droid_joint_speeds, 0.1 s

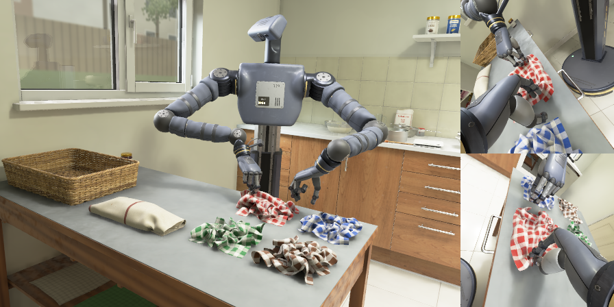R joints 51 41 -94 125 17 -63 61, 377 -45 47, 0 0 -100, 80 60 0, 0, tips 12 42 122, 24 48 125, 6 59 122, -10 42 56, -22 42 51. L joints 51 38 -64 83 97 -81 -84, 473 146 61, -1 0 -100, 48 87 0, 42, tips 15 -18 124, 24 -75 126, 6 -75 125, -10 -40 66, -21 -39 60. Torso joints 752. Base. Camera 1678 -6 463, -97 -10 -21, -11 99 4

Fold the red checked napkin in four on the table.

[0.00, 0.00, 0.00, 0.00, 0.00, 0.00, 0.00, 1.00, 0.000, 0.000, 0.000, 0.000, 0.000, 0.000, 0.000, 0.000, 0.000, 0.000, 0.000, 0.000, 0.000, 0.000, 0.000, -0.04, -0.08, -0.06, 0.05, -0.05, -0.02, -0.06, 0.54, 0.000, 0.000, 0.000, 0.000, 0.000, 0.000, 0.000, 0.000, 0.000, 0.000, 0.000, 0.000, 0.000, 0.000, 0.000, 0.000, 0.000, 0.000, 0.00]
